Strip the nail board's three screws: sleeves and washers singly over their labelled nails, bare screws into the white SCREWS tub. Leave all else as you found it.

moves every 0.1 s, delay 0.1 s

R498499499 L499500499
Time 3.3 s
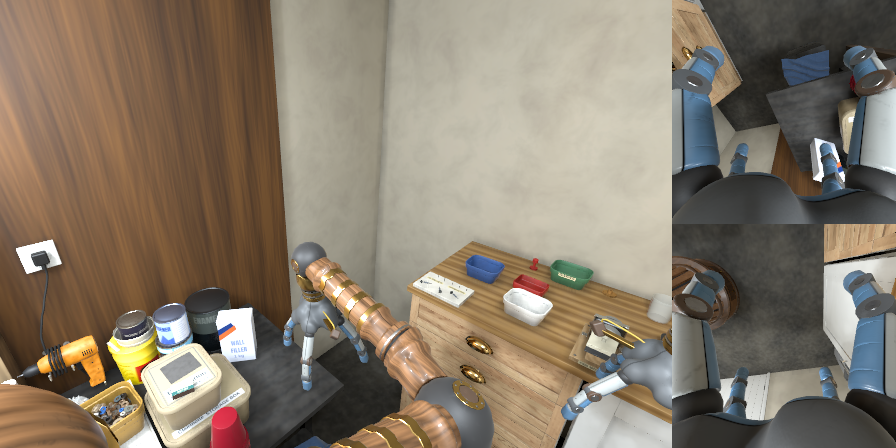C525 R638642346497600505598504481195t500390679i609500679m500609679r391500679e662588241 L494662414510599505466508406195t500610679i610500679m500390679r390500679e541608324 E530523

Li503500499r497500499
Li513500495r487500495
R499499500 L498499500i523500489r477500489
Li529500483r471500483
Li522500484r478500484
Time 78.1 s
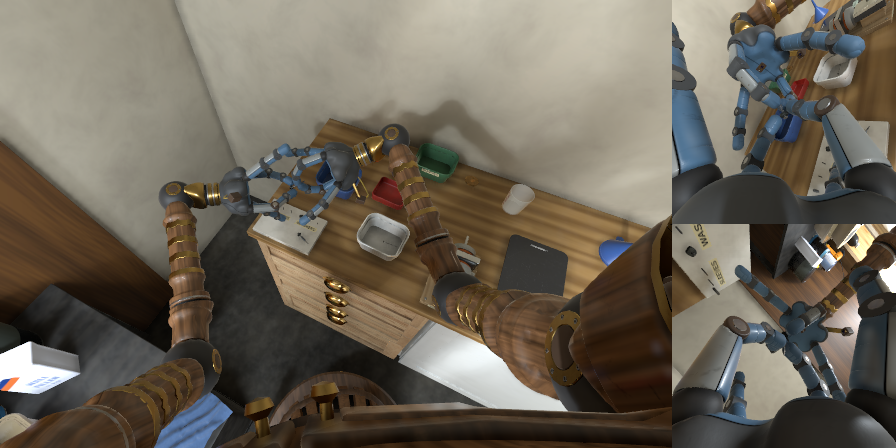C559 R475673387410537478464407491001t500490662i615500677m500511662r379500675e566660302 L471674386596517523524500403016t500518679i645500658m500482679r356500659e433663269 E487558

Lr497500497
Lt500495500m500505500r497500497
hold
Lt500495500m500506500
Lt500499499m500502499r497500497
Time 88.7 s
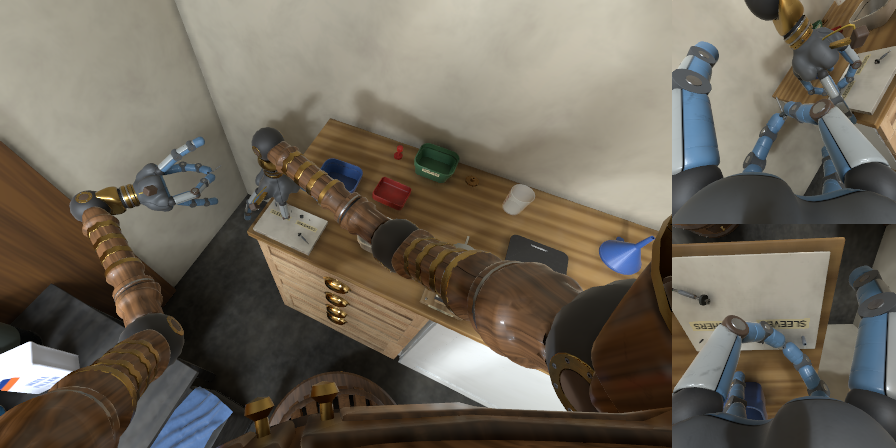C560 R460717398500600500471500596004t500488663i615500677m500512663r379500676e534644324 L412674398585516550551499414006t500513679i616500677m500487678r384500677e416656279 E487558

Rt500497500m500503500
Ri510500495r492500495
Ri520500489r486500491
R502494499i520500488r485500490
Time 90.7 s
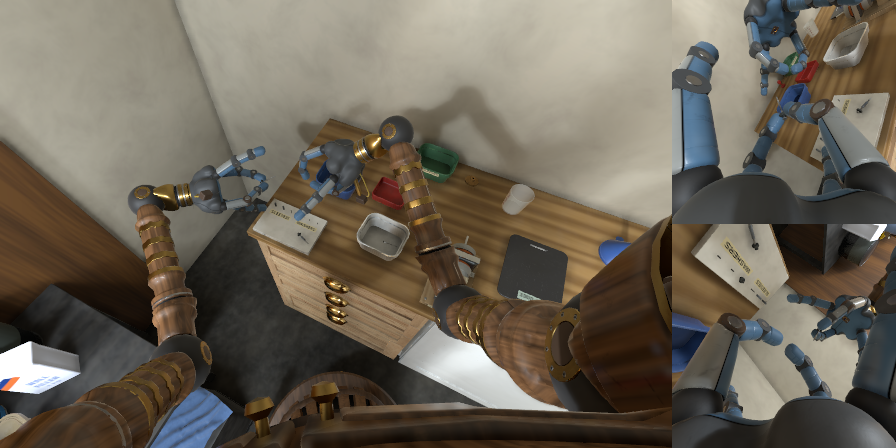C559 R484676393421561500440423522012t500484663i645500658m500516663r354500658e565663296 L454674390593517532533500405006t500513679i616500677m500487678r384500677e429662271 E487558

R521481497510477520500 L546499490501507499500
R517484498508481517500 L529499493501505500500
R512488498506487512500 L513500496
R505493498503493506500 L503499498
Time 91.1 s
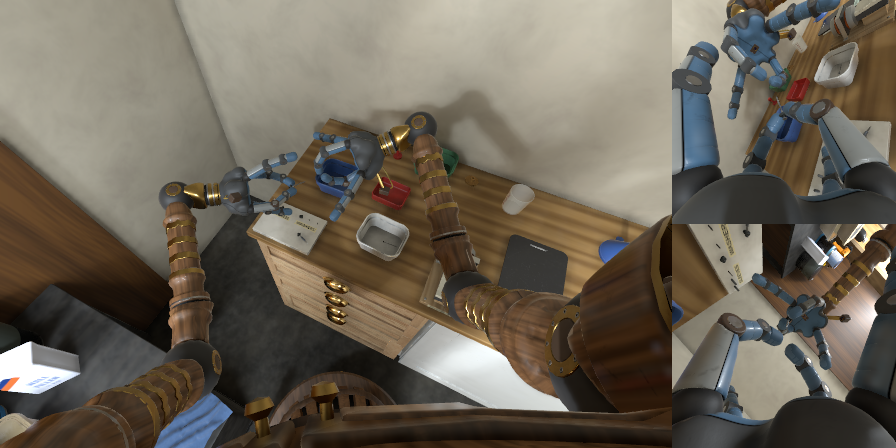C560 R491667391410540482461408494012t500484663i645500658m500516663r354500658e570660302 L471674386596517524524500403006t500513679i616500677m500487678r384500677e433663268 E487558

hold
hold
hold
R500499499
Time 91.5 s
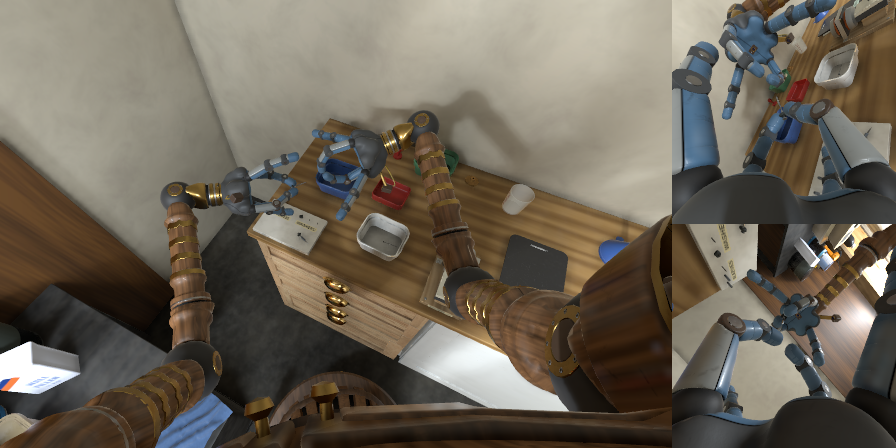C559 R492666391410537479464407491012t500484663i645500658m500516663r354500658e571659304 L472674386596516524524500403006t500513679i616500677m500487678r384500677e434664268 E487558

hold
R499500499 L498500499
R498500498
hold
hold
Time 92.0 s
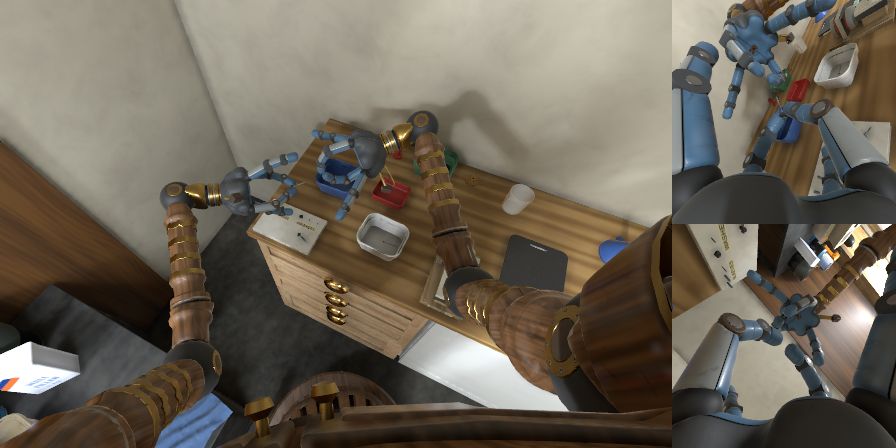C560 R492667391410537478464407491012t500484663i645500658m500516663r354500658e571659304 L471674386596516524524500403006t500513678i616500677m500487678r384500677e433663268 E487558

hold
R493502498t500495500m500505500
R486505496 L499499499
R479507493
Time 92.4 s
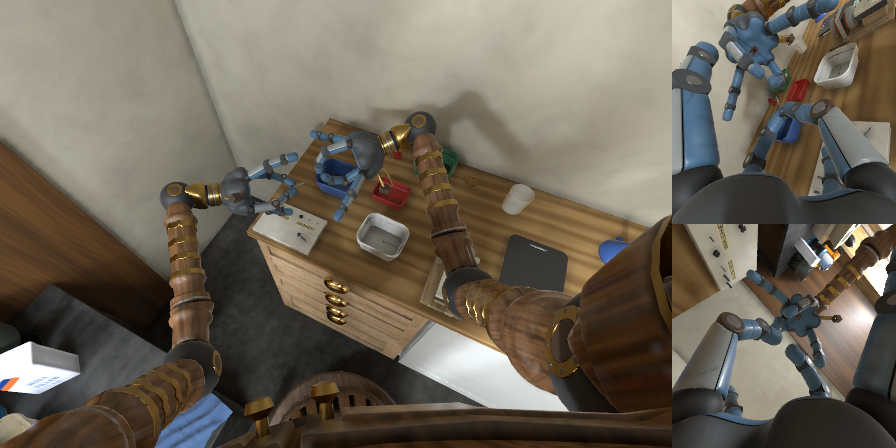C559 R490667391410537479464407491017t500482663i645500658m500518663r354500658e570659304 L471674386596516524524500403006t500513679i616500677m500487678r384500677e433663269 E487558

R475509492
R474510492
R476510492
R480508494
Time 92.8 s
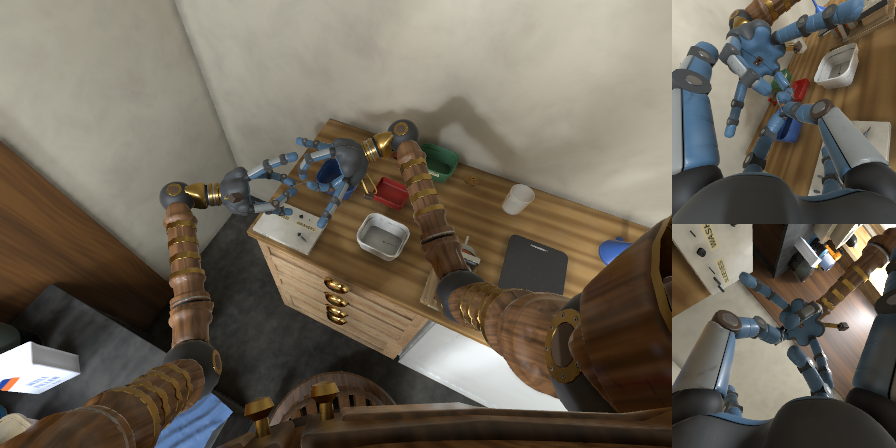C559 R479672388410537478464407491021t500479663i645500658m500520663r354500658e567660302 L471674386596516524524500403006t500513679i616500677m500487678r384500677e433663269 E487558

R484506495
R489503496
R494501497
R497500498
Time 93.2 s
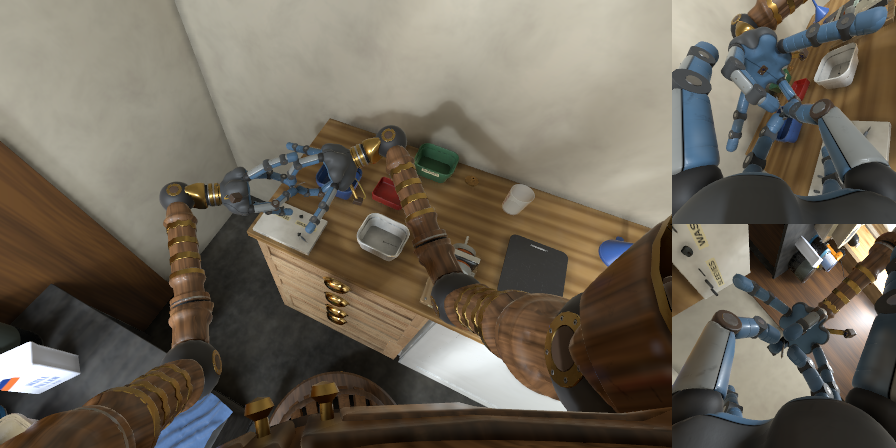C559 R473674386410537478464407491021t500479663i645500658m500520663r354500658e565660301 L471674386596516524524500403006t500513679i616500677m500487678r384500677e433663269 E487558

hold
hold
Rt500503500m500497500 Lt500487492m499517490
Rt500505500m500495500
Rt500505500m500495500
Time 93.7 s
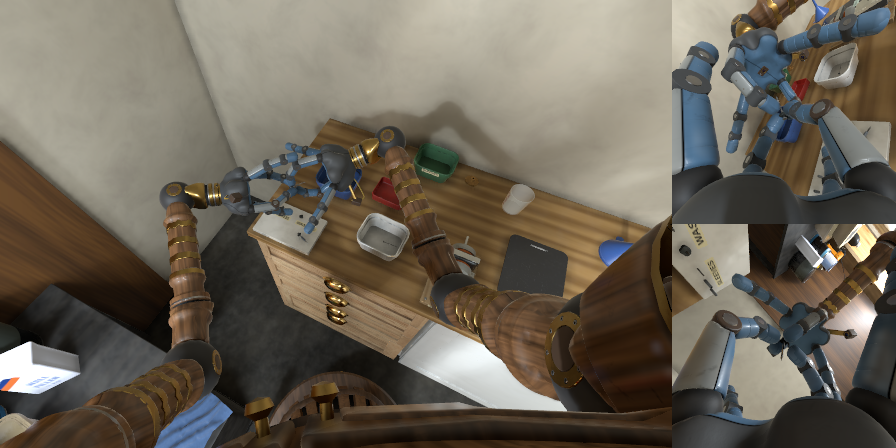C559 R473675386410537479464407491020t500480663i645500658m500520663r354500658e564661301 L471674386596516524524500403006t500513678i616500677m500487678r384500677e433663269 E487558

Rt500506500m500495500
Rt500505500m500495500
Rt500505500m500495500
Rt500506499m500494499 Lm501518489
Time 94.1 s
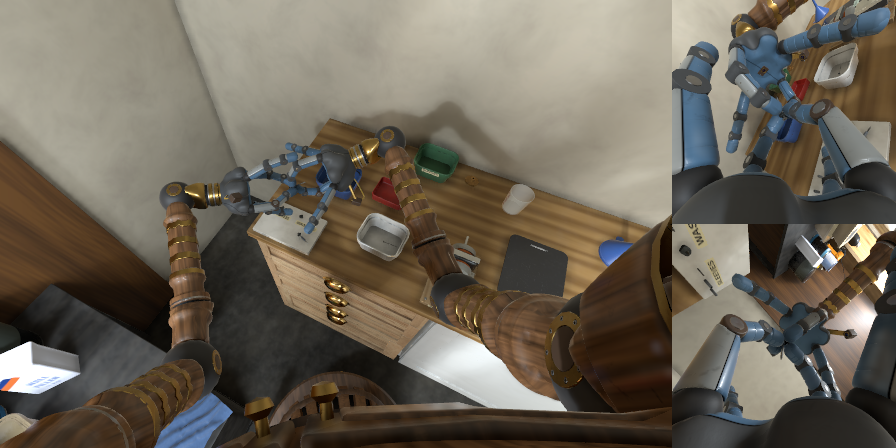C559 R473675386410537479464407491007t500487664i645500658m500514663r354500658e565661301 L471674386596516524524500403006t500512678i616500677m500487679r384500677e433663269 E487558

Rt500506499m500499499
Rt500502497i499500501m500496496r501500501
Ri495500505r503500503
Ri493500506r504500504
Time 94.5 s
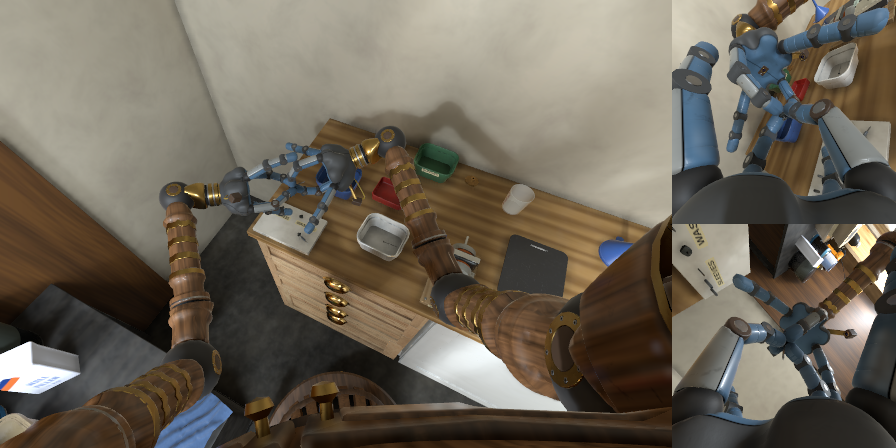C559 R473675386410537479464407491004t500490665i645500658m500514665r354500658e565661301 L471674386596516524524500403006t500512678i616500677m500487679r384500677e433663269 E487558

Rr504500504
hold
Ri497500502r502500501
hold
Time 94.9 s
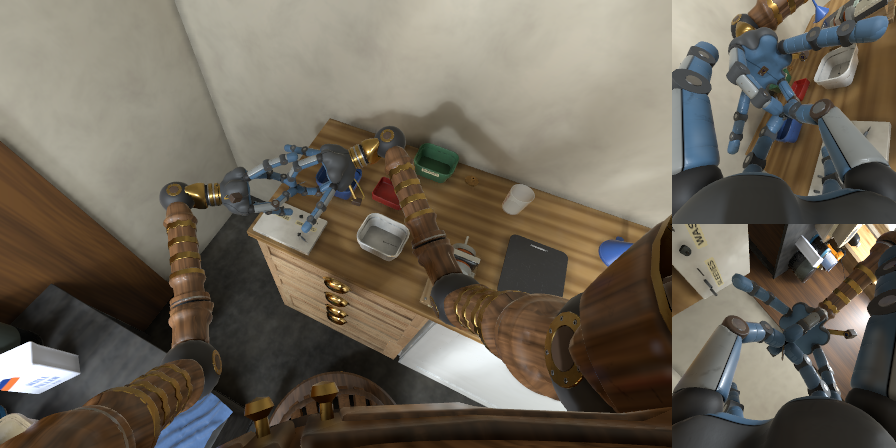C559 R473675386410537479464407491005t500488663i639500664m500513664r360500663e565661301 L471674386596516524524500403006t500512678i616500677m500487679r384500677e433663269 E487558

Ri496500502r503500502 Lt500491495m500514492
Rr505500504 Lt500497498m500505497
Lt500501500m500499500
Lt500501500m500499500
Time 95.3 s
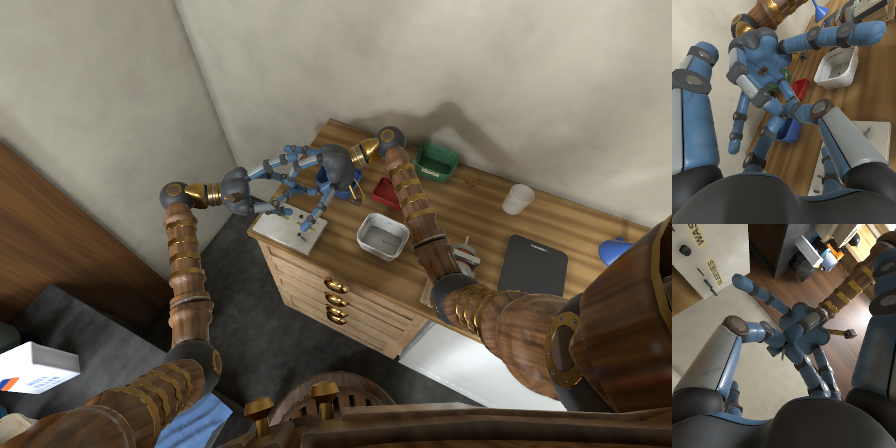C559 R473675386410537479464407491005t500488663i634500666m500513664r363500665e565661301 L471674386596516524524500403007t500513678i616500677m500486679r384500677e433663269 E487558

Lt500501500m500498500
Lt500502499
Lt500506500i506500497m500494500r494500497
Lt500507500i516500491r484500491
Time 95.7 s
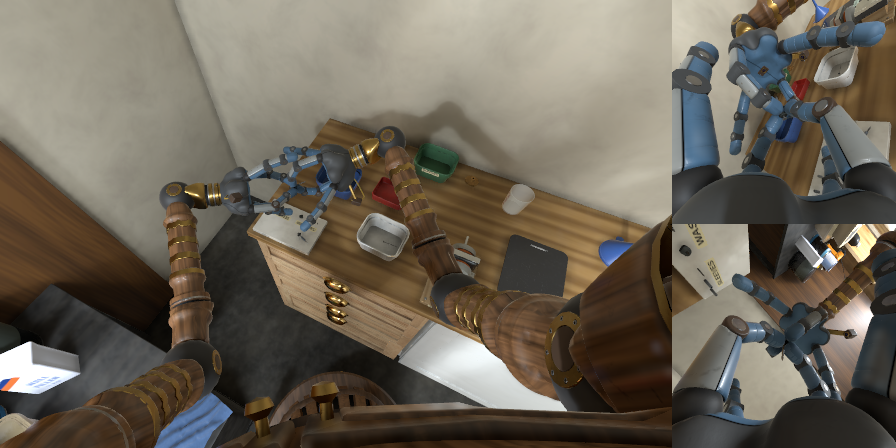C559 R473675386410537479464407491005t500488663i634500666m500513664r366500667e565661301 L471674386596516524524500403012t500516678i616500677m500484679r384500677e433663269 E487558

Li520500488r480500488
Lt500502500i520500487r480500487
Li515500490r485500490
Li509500493
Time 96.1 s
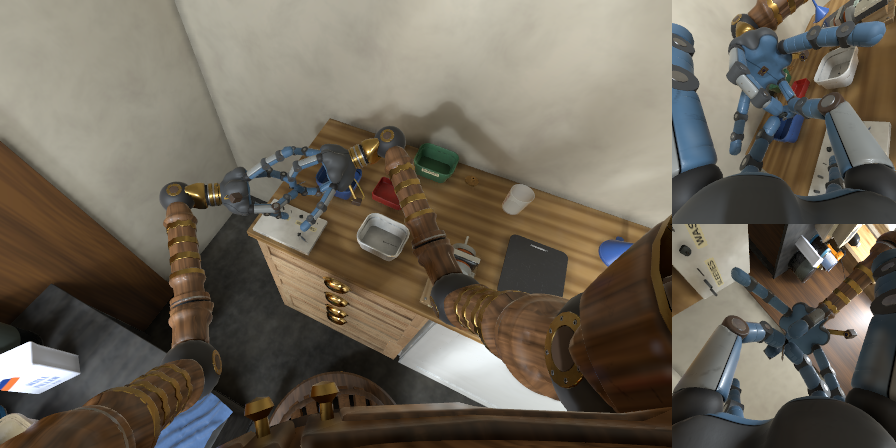C559 R473675386410537479464407491005t500488663i634500666m500513664r366500667e565661301 L471674386596516524524500403024t500522678i639500664m500479679r362500664e433663269 E487558

R501499499 L499499498i505500496r495500496
R506497500 L495498497
R512494501 L488498496
R518492503e509496507 L475498492500497500500
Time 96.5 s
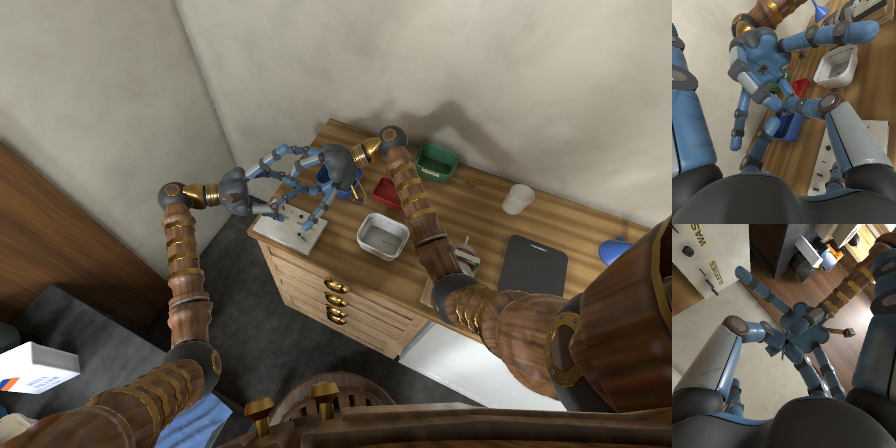C559 R474674387410537479464407491005t500488663i634500666m500513664r366500667e565661301 L469674386596516524524500403024t500522679i646500658m500479679r354500658e433663268 E487558

R524491504 L463499489500495500500
R532493500500504499500 L459500488500494500500
R540497496500509499500 L462500488500494499500
R549503489500514499500 L477500492500496500500
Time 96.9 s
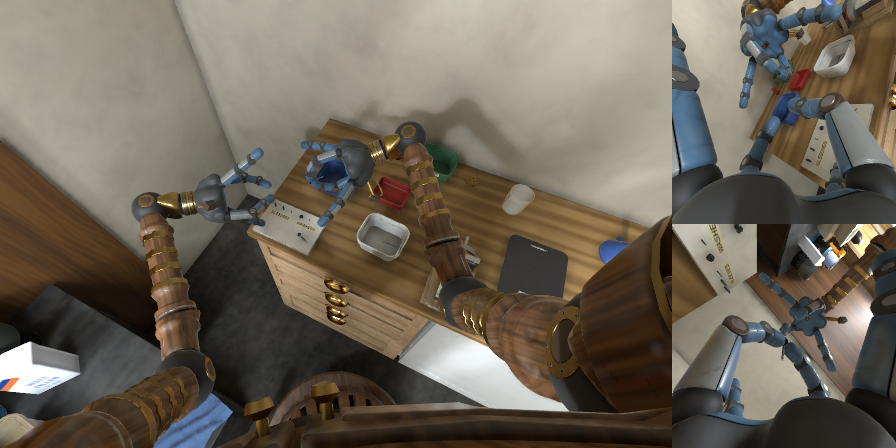C560 R487671388409538483462408493005t500488663i634500666m500513664r366500667e569661299 L453674382593516532532500405024t500522679i646500658m500479679r354500658e431665264 E487558

R557507483500518498500 L492499497500498500500
R559510479499520498500
R559510477499520499500
R557510474499519498500
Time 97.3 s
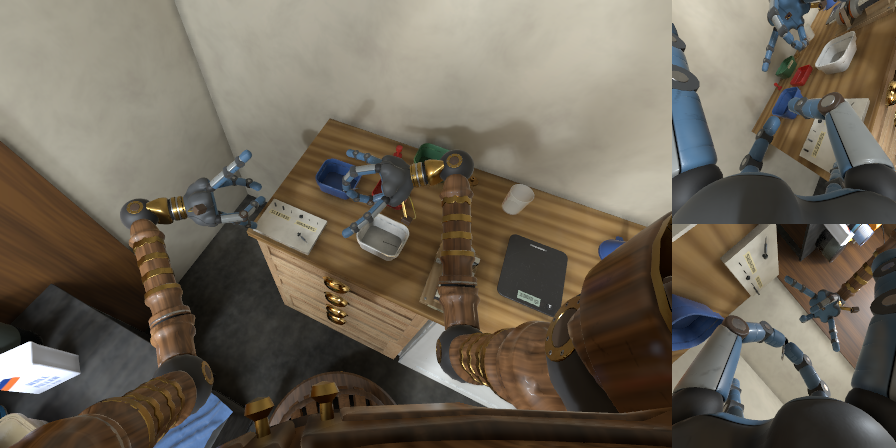C559 R512675382409540510460408504005t500488663i634500666m500513664r366500667e565669277 L449674381593516534535500406024t500522678i646500658m500479679r354500658e430665263 E487558

R554510471499518498500
R551510469499518497500
R547513469499517496500
R531523477496513491500
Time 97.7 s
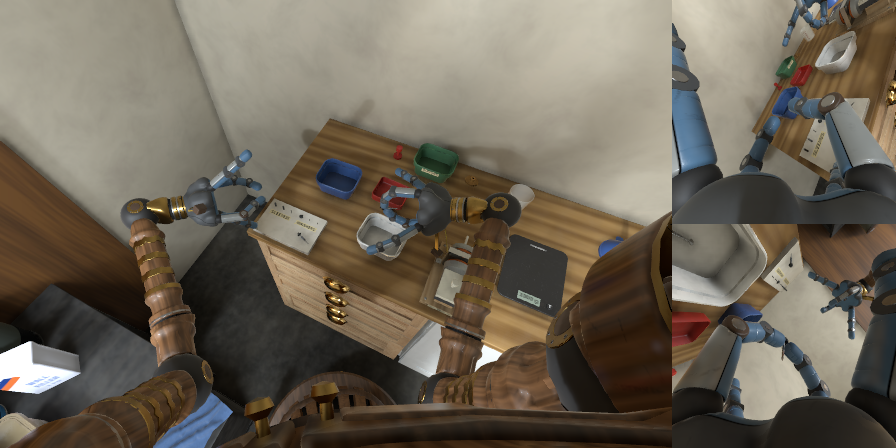C559 R536679370417544535460410517005t500488663i634500666m500513664r366500667e554671255 L449674381593516534535500406024t500522678i646500658m500479679r354500658e430665263 E487558

R513533488492507484500
R500535497489503479500
R493531502487501476500
R492519504487500475500
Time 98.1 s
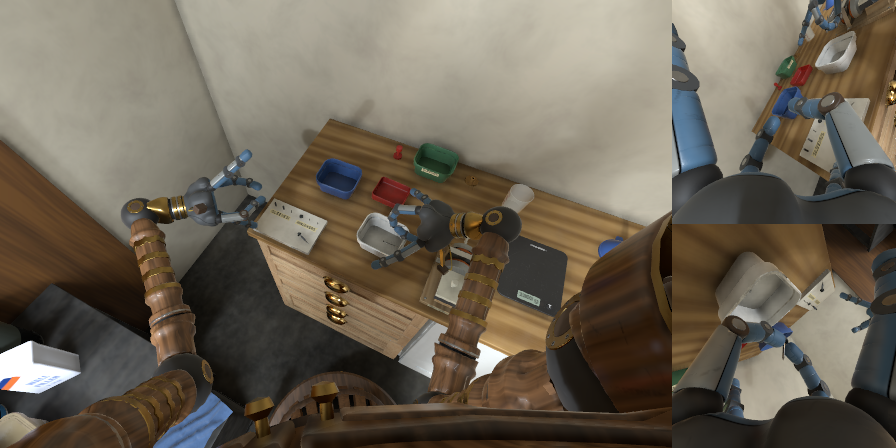C559 R542694366435567536442426532005t500488663i634500666m500513664r366500667e548670247 L449674382593516534535500406024t500522679i646500658m500479679r354500658e430665264 E487558

R493508502487500475500
R494504502487500475500
R494504502487500476500
R495503501489500480500
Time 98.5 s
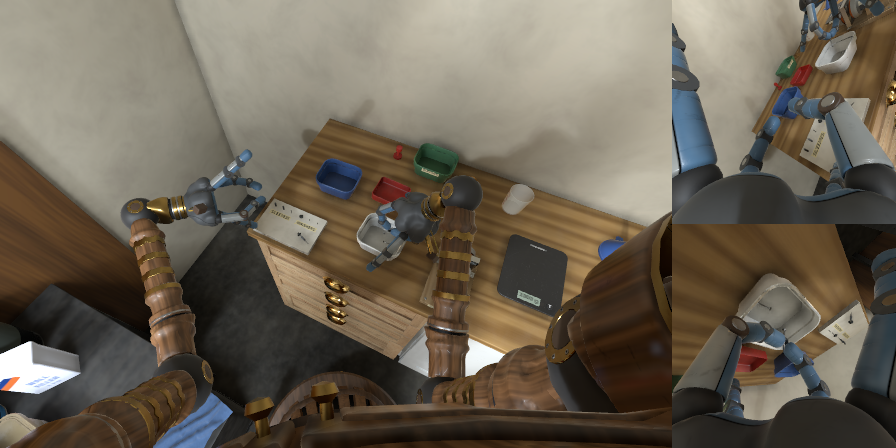C559 R540700367465592520420460544005t500488663i634500666m500513664r366500667e553671254 L449674381593516534535500406024t500522679i646500658m500479679r354500658e430665263 E487558

R496502501492499486500
R498501500496499493500
hold
hold
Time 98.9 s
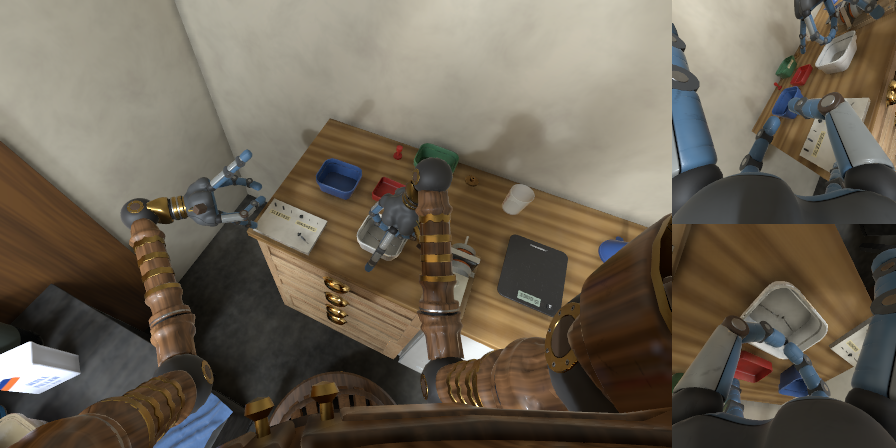C559 R540701367482598510414479547005t500488663i634500666m500513664r366500667e556671263 L449674381593516534535500406024t500522678i646500658m500479679r354500658e430665263 E487558

R500499499500500500500
hold
R500493499501500500500
R500479499504500501500
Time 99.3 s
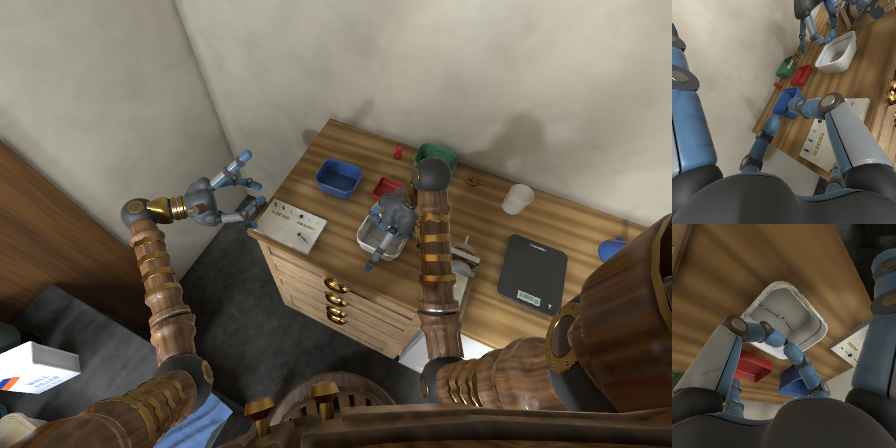C559 R540700367482598510414479547005t500488663i634500666m500513664r366500667e556671263 L449674381593516534535500406024t500522678i646500658m500479679r354500658e430665263 E487558

R496467500509498501500
R489461503514496501500 L500499498
R475470509516491500500
R458488517514484497500
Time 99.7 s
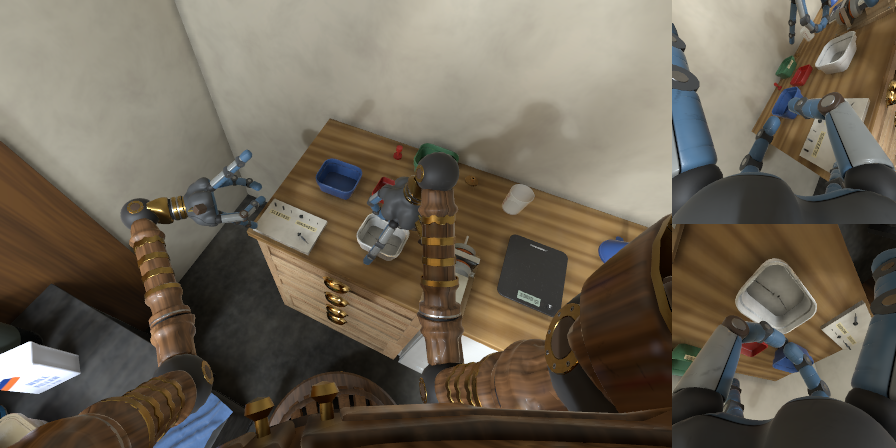C559 R536686369480595525413471539005t500488663i634500666m500513664r366500667e555671261 L449674381593516534535500406024t500522678i646500658m500479679r354500658e430665263 E487558

R447500522511480494500
R442504523511479493500
R441505521511478493500
R440506517511477494500
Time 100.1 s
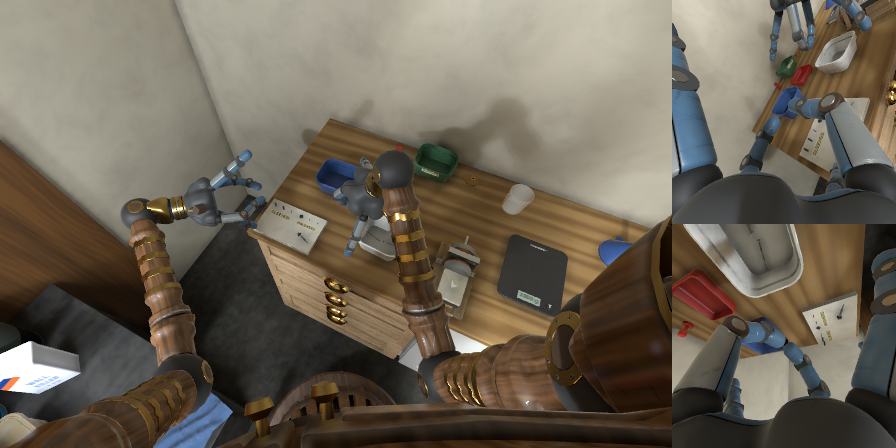C559 R512686379479592535403476506005t500488663i634500666m500513664r366500667e555670266 L449675381593516534535500406024t500522679i646500658m500479679r354500658e430665263 E487558

R441506514512477494500e501497522
R442506512511477493500e501496526
R454511510504481492500e501492536
R470518507494488491500
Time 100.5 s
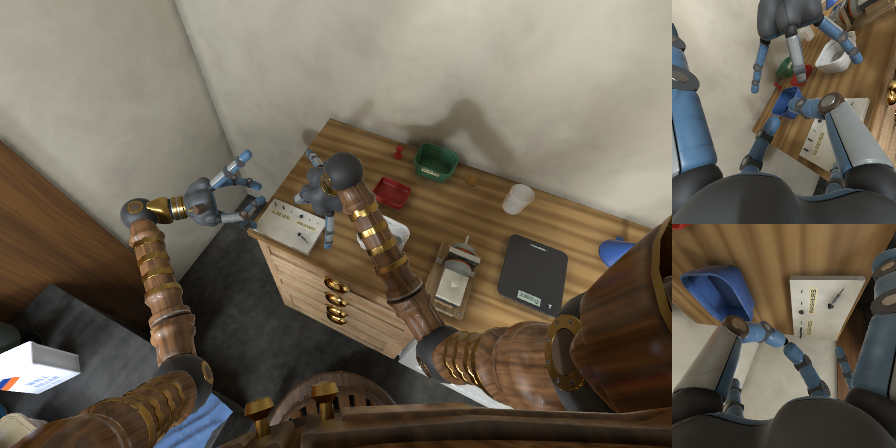C559 R486689387477589540405489469005t500488663i634500666m500513664r366500667e556669277 L449674381593516534535500406024t500522678i646500658m500479679r354500658e430665263 E487558

R486524505485494489500
R495526503479497488500
R499527502479499488500
R500529501482500490500
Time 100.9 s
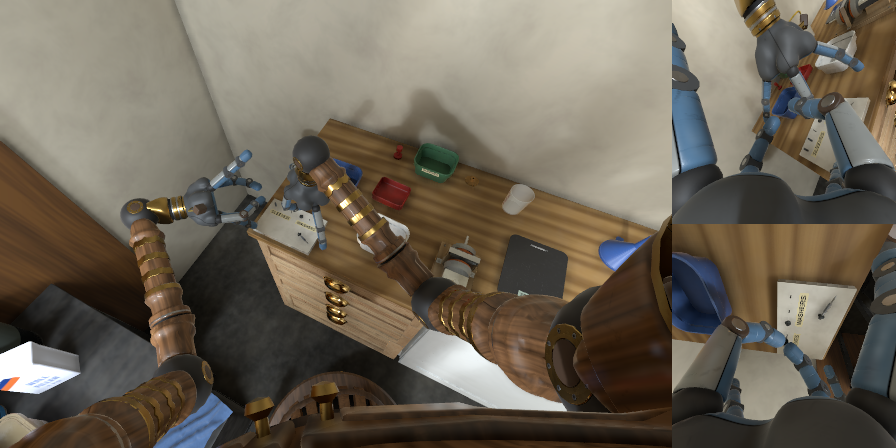C559 R481700388492598516407498463005t500488663i634500666m500513664r366500667e555662300 L449674381593516534535500406024t500522679i646500658m500479679r354500658e430665263 E487558

R501528500487500493500
R501524499
R501518499499500500500
R501511498
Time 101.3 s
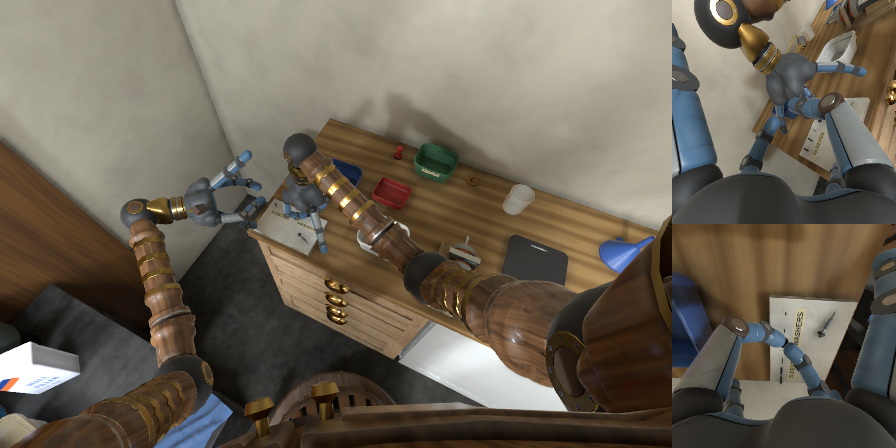C560 R481713387501600500407500463005t500488663i634500666m500513664r366500667e551655311 L449674381593516534535500406024t500522678i646500658m500479679r354500658e430665262 E487558

R501505499
R501502499
hold
hold
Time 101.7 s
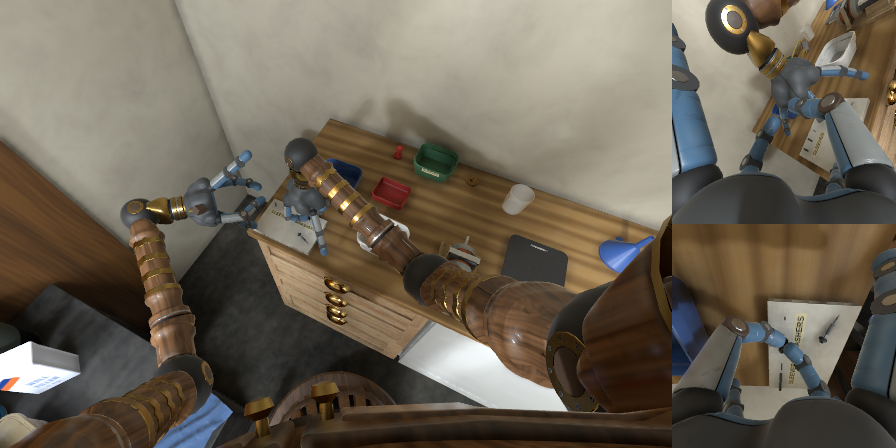C559 R481715388500600500407500463005t500488663i634500666m500513664r366500667e551656310 L449674381593516534535500406024t500522678i646500658m500479679r354500658e430665262 E487558

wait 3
R501499499
hold
hold
R501499499
hold
hold
Rt500502499i500500501m499495497
R501500499
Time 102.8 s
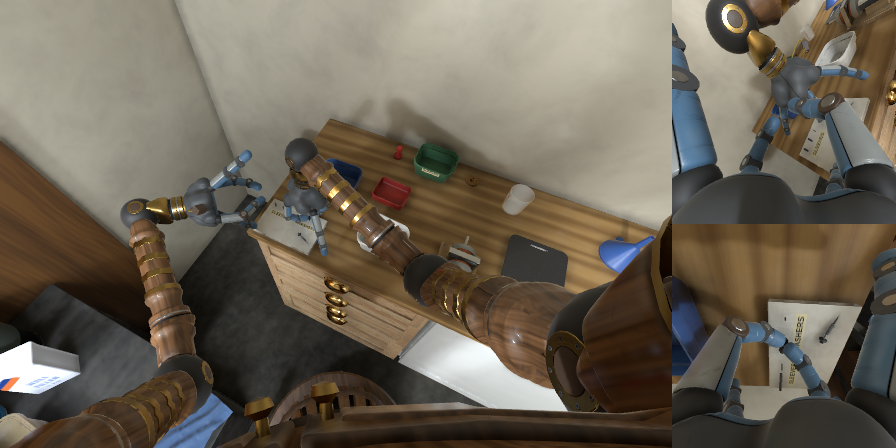C559 R481715388500600500407500463005t500488663i634500666m500513664r366500667e551656310 L449674381593516534535500406024t500522679i646500658m500479679r354500658e430665262 E487558

R501503499
R501505499
R501504499
R501503499
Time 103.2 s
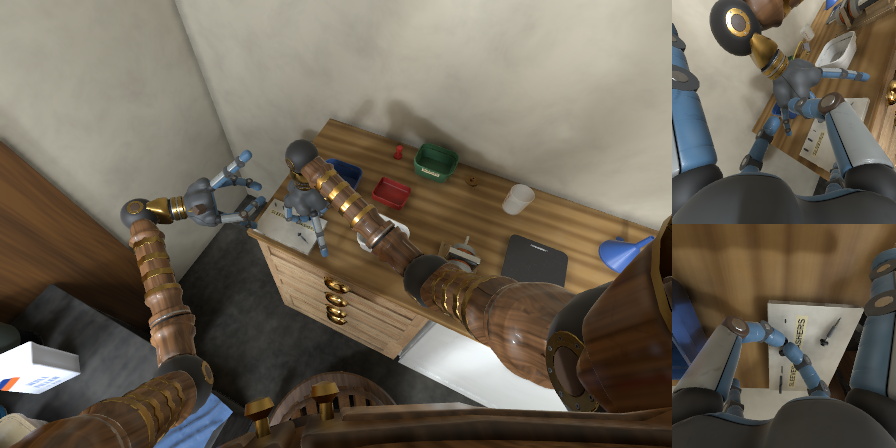C559 R481717388500600500407500463005t500488664i634500667m500512663r366500667e551656310 L449674381593516534535500406024t500522678i646500658m500479679r354500658e430665262 E487558

hold
hold
hold
Rt500501499m500498499 L489499496500498500500
R501499499t500499500m500499500 L475499492500496500500
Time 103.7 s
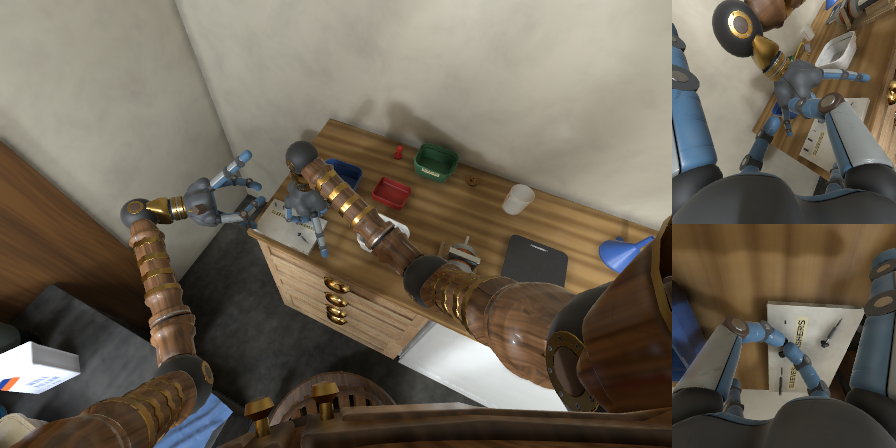C559 R482717388500600500407500463005t500488664i634500667m500512663r366500667e551656310 L449674381593516534535500406024t500522678i646500658m500479679r354500658e430665262 E487558

R501494499m500501500 L461499488500495500500
R500488498500499500500t500498500m500502499 L454499486500494500500
R496482493501493501500t500496500i502500498m500504500r498500498 L464499489500495500500
R492479486502486501500t500492499i507500495m500508500r493500495 L480499494500497500500
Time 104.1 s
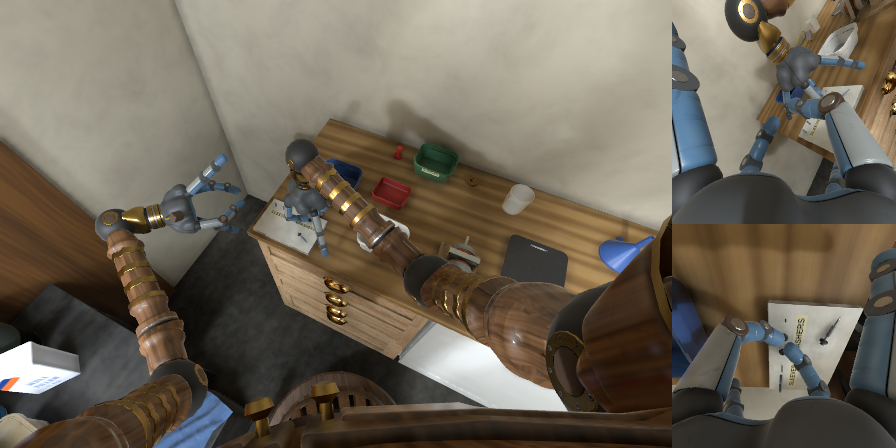C559 R482715387500600500407500463007t500487664i634500667m500513663r366500667e551656310 L433674377590516542542500409024t500522679i646500658m500479679r354500658e428666260 E487558

R488482479503478501500i509500493r491500493 L493499497
R486488475503474502500i508500494r492500494
R490498482501482502500i504500496r496500496
R496505492500492501500i504500496
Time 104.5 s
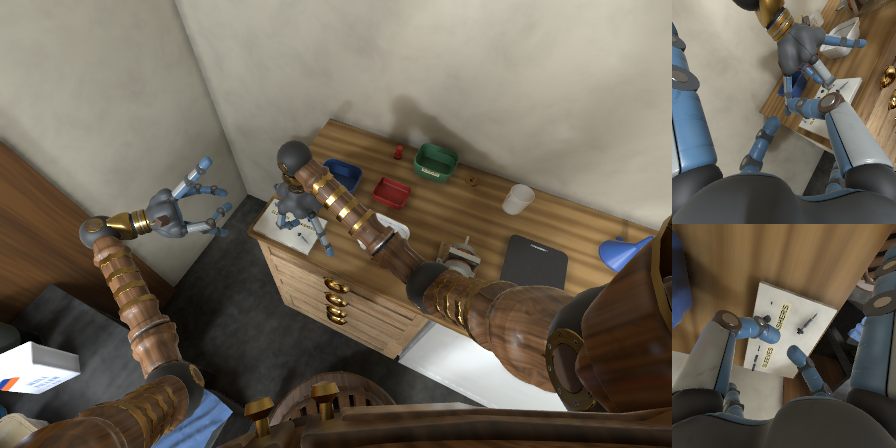C559 R476708379497600504423500436022t500479663i642500661m500520663r358500661e552658306 L427674375588516544545499410024t500522678i646500658m500479679r354500658e427666260 E487558

hold
R501501499
R501500499500500500500r499500499
hold
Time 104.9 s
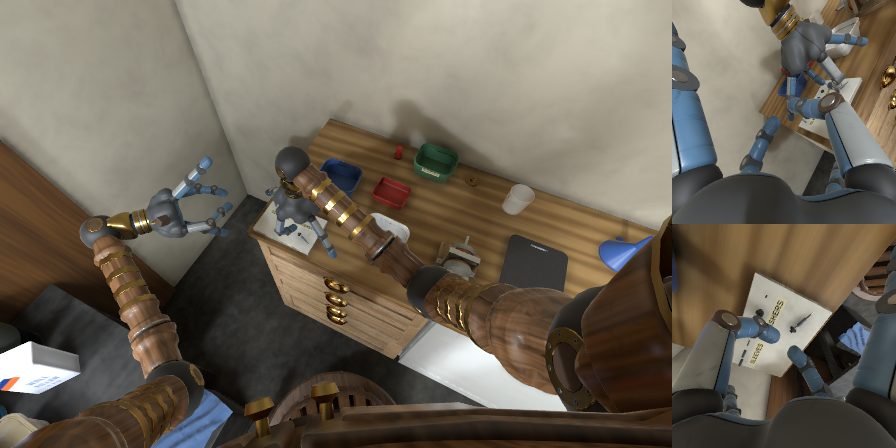C559 R475709378496600504428500431022t500479663i646500658m500521663r355500658e553659305 L427674376588516544545499410024t500522678i646500658m500479679r354500658e427666260 E487558

hold
hold
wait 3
L502499499
hold
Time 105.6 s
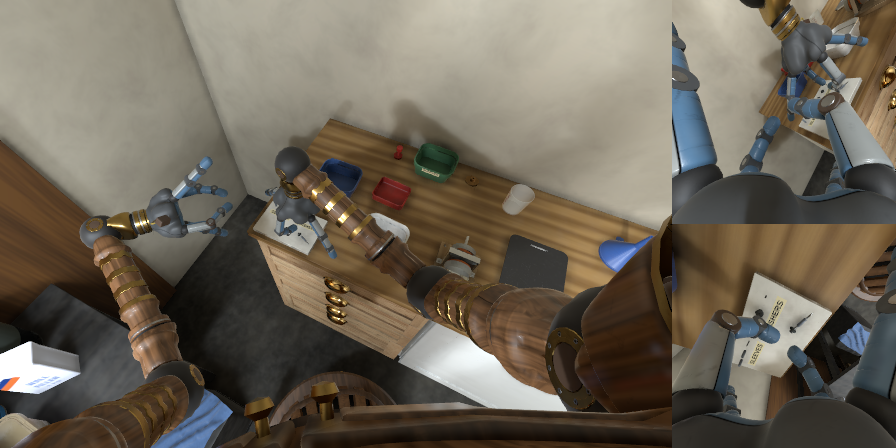C559 R475709378496600504428500430022t500479663i646500657m500521663r354500657e553659305 L427674376588516544545499410024t500522678i646500658m500479679r354500658e427666260 E487558

hold
hold
R501502497
R500507494500501500500
R500511492
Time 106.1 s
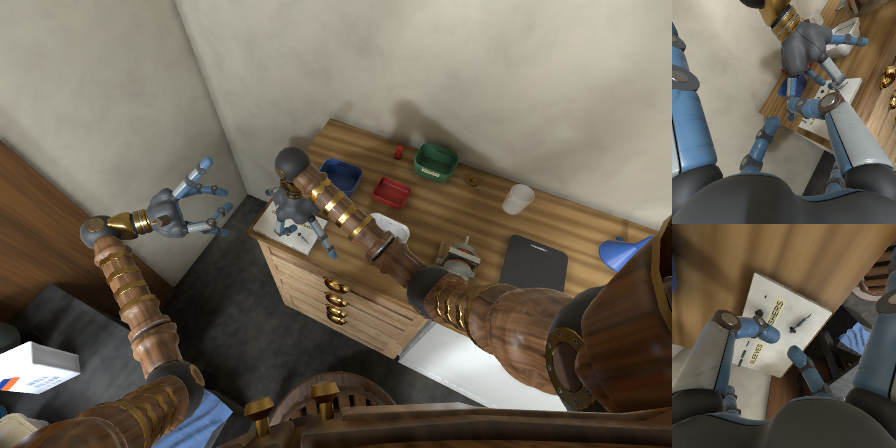C559 R475710377496600504428500430022t500479663i646500657m500521663r354500657e553659305 L428674376588516544545499410024t500522678i646500658m500479679r354500658e427666260 E487558

R500512492500501500500
R500511494
R500509496
R501506498
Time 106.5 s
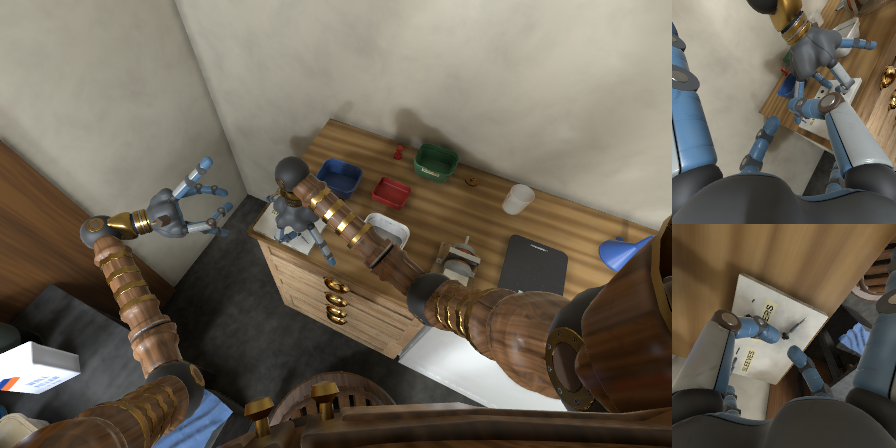C559 R474715374497600504427500432022t500479663i646500657m500521663r354500657e552661302 L428674376588516544545499410024t500522678i646500658m500479679r354500658e427666260 E487558

R501504499
hold
hold
hold
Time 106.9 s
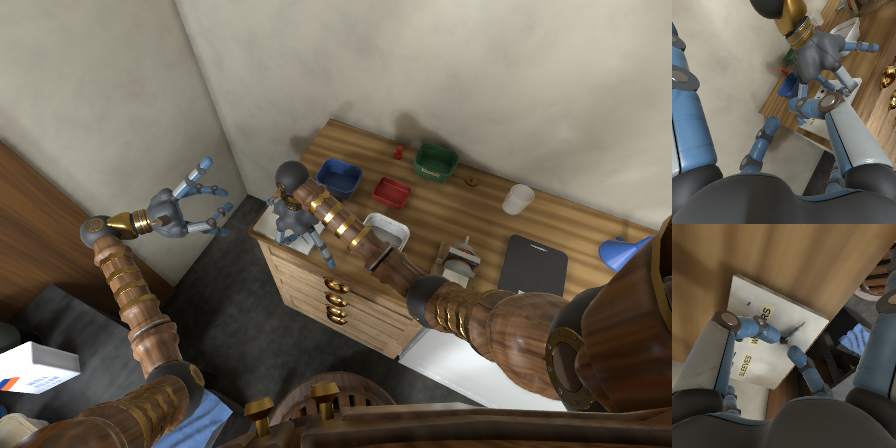C559 R474717374497600504427500432022t500479663i646500657m500521663r354500657e552661301 L428674376588516544545499410024t500522678i646500658m500479679r354500658e427666260 E487558

Rt500505500m500494500
hold
Rt500505500m500494500
Rt500505500m500494499
Rt500505500m500494500
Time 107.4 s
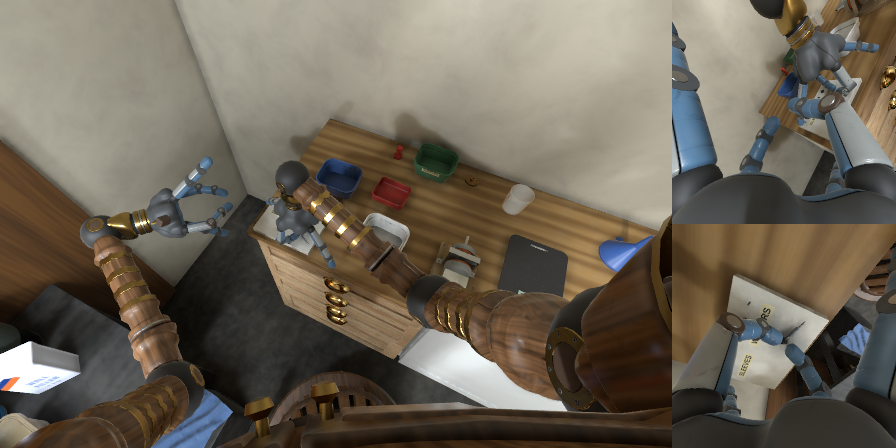C559 R474717374497600504427500432013t500483663i646500657m500516664r354500657e552661301 L428674376588516544545499410024t500522678i646500658m500479679r354500658e427666260 E487558

Rt500505500m500494500
Rt500501499m500498498
Rt500503497i496500504m500495495r504500504
Rt500503496i492500506m500494494r507500506
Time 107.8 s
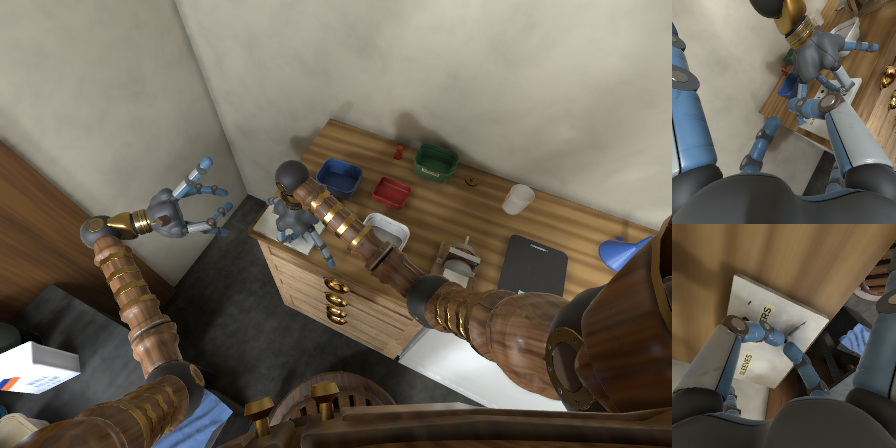C559 R474717374497600504427500432005t500487664i646500657m500512665r354500657e552661301 L428674376588516544545499410024t500522678i646500658m500479679r354500658e427666260 E487558

Rt500504497i492500506m500494496r508500506
Ri492500506r508500506
Ri492500506r508500506
Ri492500505r508500505
